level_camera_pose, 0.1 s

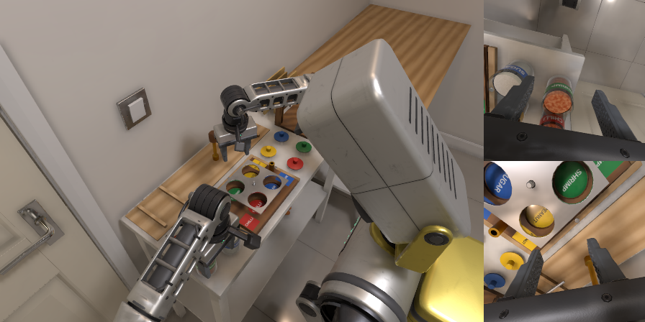R -30 655 654, -3 99 12, -93 2 -36, 58. L -65 662 326, 0 100 0, -59 0 -81, 76. Base. Camera 777, -1 72 69, 100 2 0
R493664413497599512407502464058 L484666331500600500441500419076 B500500500

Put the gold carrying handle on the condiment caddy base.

R485660423498600507412501452058
